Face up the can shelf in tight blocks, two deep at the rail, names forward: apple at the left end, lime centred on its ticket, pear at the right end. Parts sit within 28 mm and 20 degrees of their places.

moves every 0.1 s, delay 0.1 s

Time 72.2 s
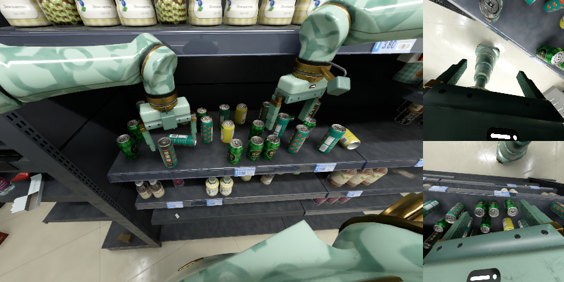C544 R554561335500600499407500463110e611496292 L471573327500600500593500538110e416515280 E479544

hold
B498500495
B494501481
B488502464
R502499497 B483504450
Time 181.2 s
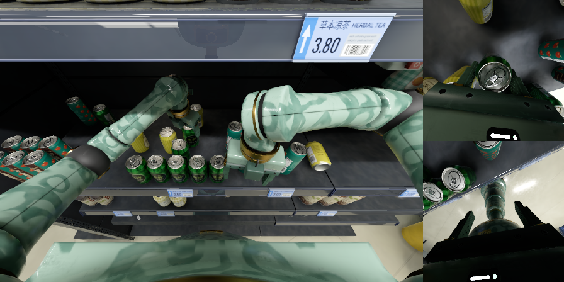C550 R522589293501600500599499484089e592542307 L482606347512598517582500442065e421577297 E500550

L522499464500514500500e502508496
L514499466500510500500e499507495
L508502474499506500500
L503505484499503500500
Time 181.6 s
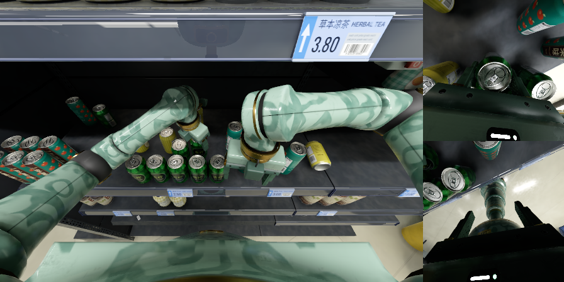C550 R522589293501600500599499484089e592542307 L488607336514598516573500432065e421580295 E500550

L501503493
hold
L500499499
hold
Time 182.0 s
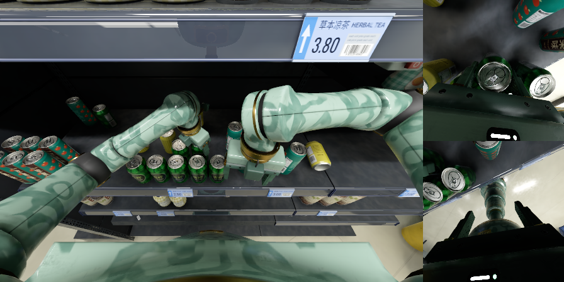C550 R522589293501600500599499484089e592542307 L488608334514598515573500431065e421581294 E500550

hold
hold
L499504499
L499509499
L498508498
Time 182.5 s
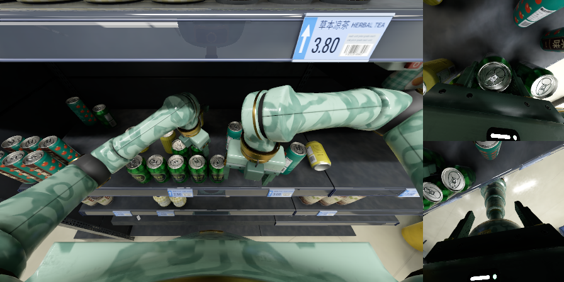C550 R522589293501600500599499484089e592542307 L488610334514598515573500431065e421582293 E500550

L498504498
L499501499
L500501500500501500514
hold
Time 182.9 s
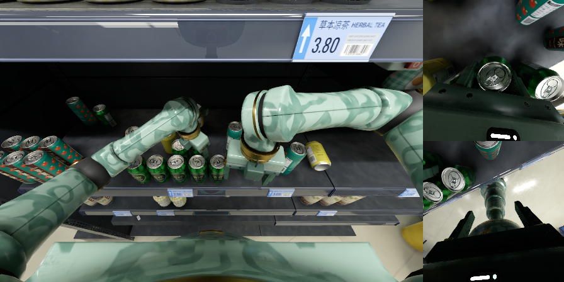C550 R522589293501600500599499484089e592542307 L487612334514598515572500431079e420584292 E500550

L500500499
hold
L500497499
L500483500
L500468500e498480514
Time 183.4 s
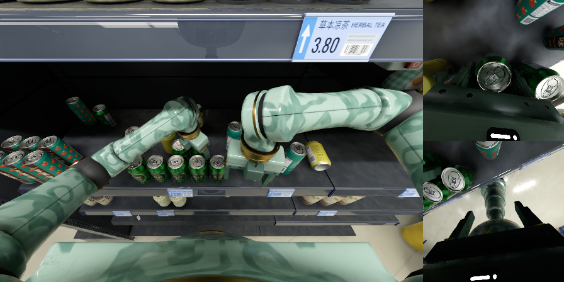C550 R522589293501600500599499484089e592542307 L488609333514598515572500431079e420581294 E500550

L503460501500501500500
L507459503500503500500
L515467506500509500500
L523478510500516500500e524488512
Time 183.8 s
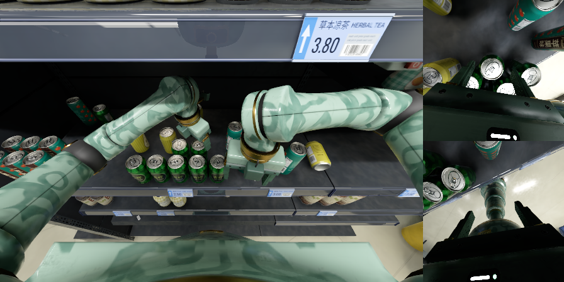C550 R522589293501600500599499484089e593542307 L490594335515598515569500428079e422569302 E500550

L529489513500524500500e535499507
L533495514500531500504e541503504
L534499514500534500500e543502502
L534500514501535499500e539494503
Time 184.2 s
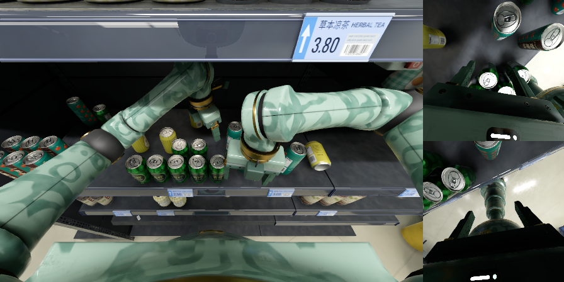C550 R522589293501600500599499484089e592542307 L503589341519598507536499407083e439568305 E500550

L534500514501534499500
L534500515501532500500
L530500513501525500500e539483499
L524500509501516499500e526482500
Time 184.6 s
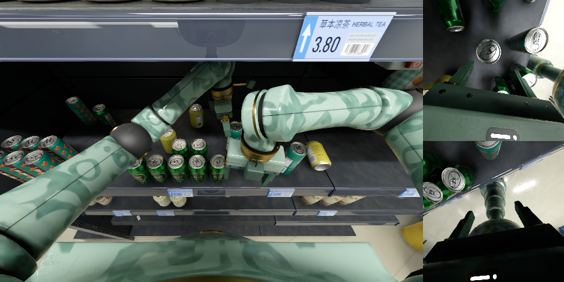C550 R522589293501600500599499484089e592542307 L518589347520598496486499401083e457561305 E500550

L513500506502508499500e513489500
hold
hold
L499500500500499500500
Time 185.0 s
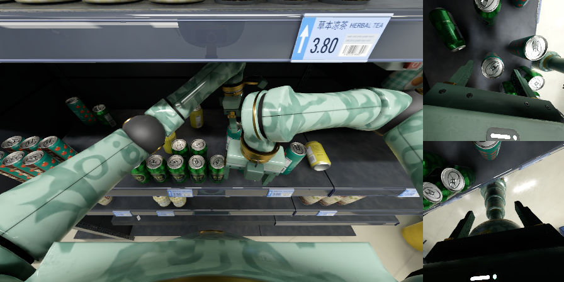C550 R522589293501600500599499484089e592542307 L522589349520598495475500403083e461559305 E500550

hold
hold
L500514499500505500500
L499527499500509500500
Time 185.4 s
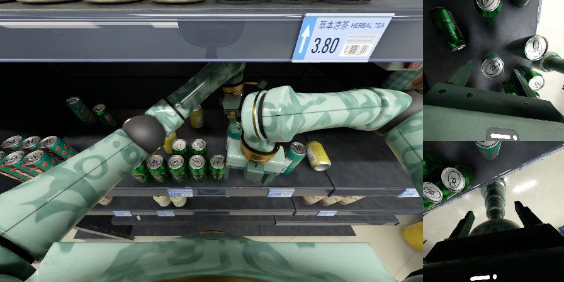C550 R522589293501600500599499484089e592542307 L522592350520598494473500404083e461560305 E500550

L500527499501506500500
L500520500501502500500
L500513500
L500508499500500500460
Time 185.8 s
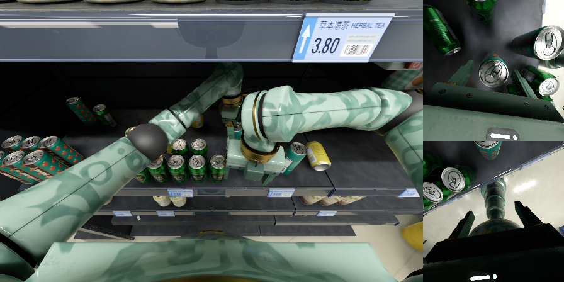C550 R522589293501600500599499484089e592542307 L522602350519598494468500405083e462564303 E500550

L500503499500500500460
L500500500500500500460
L500499500500500500490
L499498500500500500490
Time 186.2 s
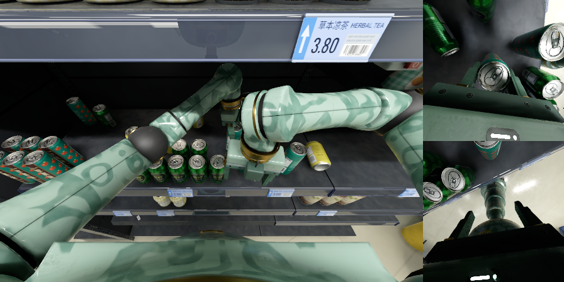C550 R522589293501600500599499484089e592542307 L522603350519598493467500405057e462565303 E500550

L496490501500499500490
L490482502500497500500
L477485506500493500500
L463491510500488500500
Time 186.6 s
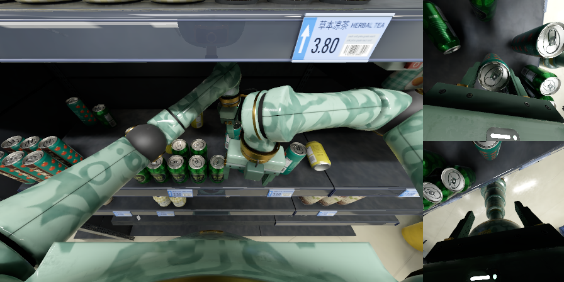C550 R522589293501600500599499484089e592542307 L519598350519598494471500404057e457564304 E500550

L452496513500483499500
L446498515500479499500
L445499515500476500500
L446499515500474501500e461506497
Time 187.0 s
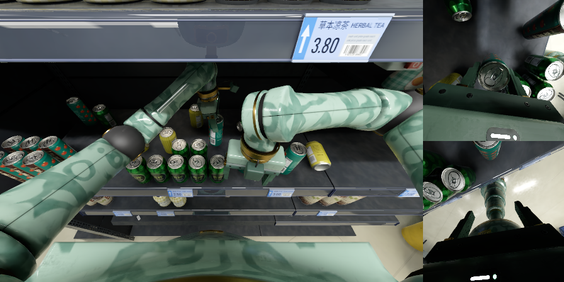C550 R523589293501600500599499484089e593542307 L495597357521598501504500400057e438568305 E500550

L448498514500472500500e464505495
L449498514500471500500e465503494
L450499513499470500500
L452499512499470500500
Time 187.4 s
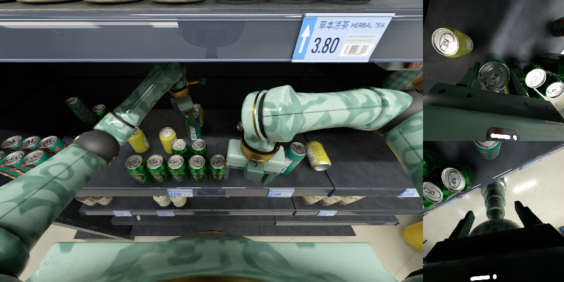C550 R522589293501600500599499484089e592542307 L472597363519598510547500412057e423569302 E500550

L457498510500473500500
L463498508500476500500
L465499506500477501500
L465499504500477501500e483500493
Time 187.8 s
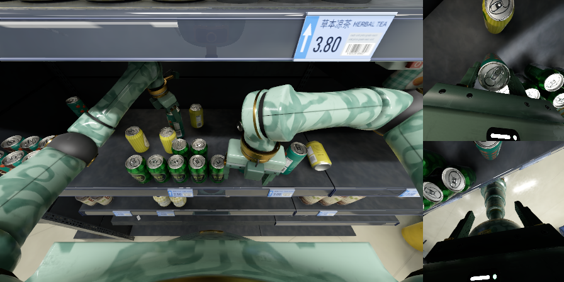C550 R523588293501600500599499484089e593542307 L456597367514598515574499433057e412568299 E500550

L460498503500474500500
L455498502500470500500
L452499502500469500500
L452499501500469500500
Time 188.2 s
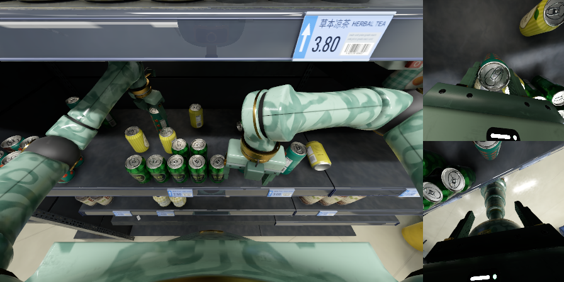C550 R522588293501600500599499484089e593542307 L437597368506598520595500470057e403567295 E500550

L456498500500470500500
L461498498500473501500
L464498495500476501500e487499491
L467498491500478500500e486500489
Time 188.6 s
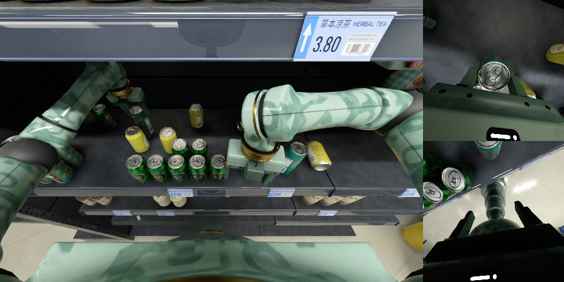C550 R523588293501600500599499484089e593542307 L418597367497598521599500514057e396565290 E500550

L469499486500478500500
L471499481500478500500
L474498475500478500500
L475498470500477500500
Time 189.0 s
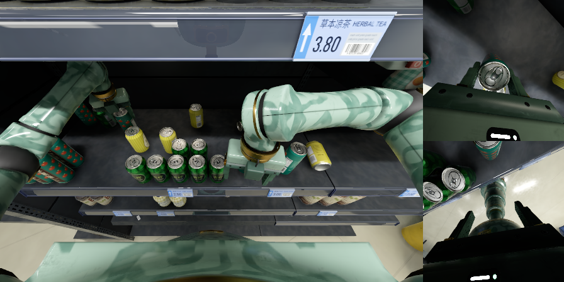C550 R523588293501600499599499484089e593542307 L403597359490598518587500550057e387564283 E500550

L474499464500474500500
L473499458500472500500
L471499454499472500500
L470498452499472500500
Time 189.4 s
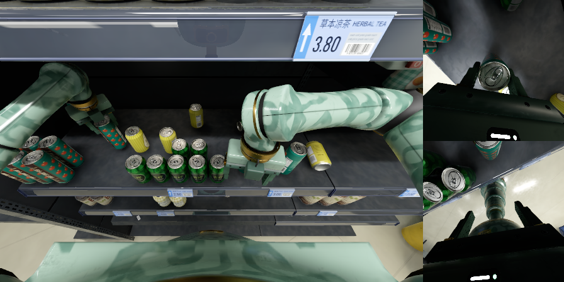C550 R523588293501600499599499484089e593542307 L393597344484598514563499578057e374558268 E500550

L470499451499474500500
L470499451500476500500
L472499453500480500500
L475499459499484499500
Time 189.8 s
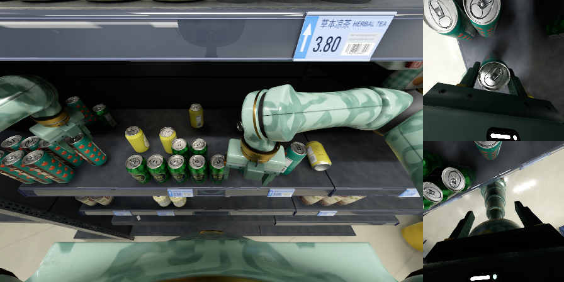C550 R523588293501600499599499484089e593542307 L378597320479598507526499597057e364546249 E500550

L483502471499490500500
L490504483500495500500
L496503493500498500500
hold
